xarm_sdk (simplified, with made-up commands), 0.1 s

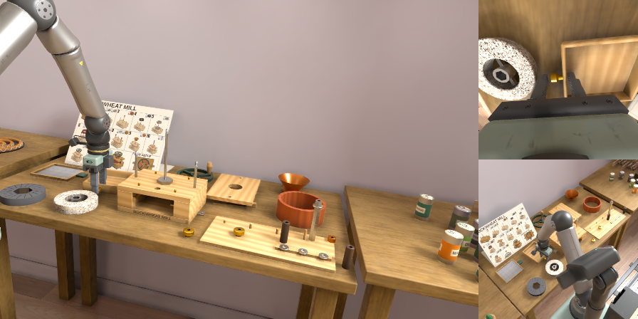R 480 -112 25, 0 0 -100, 99 10 0, 41. Base. Camera -476 -740 499, 94 16 -30, 20 -97 10
arm.set_servo_cartesian([479.5, -111.9, 25.2, 179.9, 0.0, 95.8])
arm.set_gripper_position(316)
base.move(0.0, 0.0, 0.0)

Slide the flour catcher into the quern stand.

arm.set_servo_cartesian([479.5, -111.9, 20.2, 179.7, 0.1, 95.7])
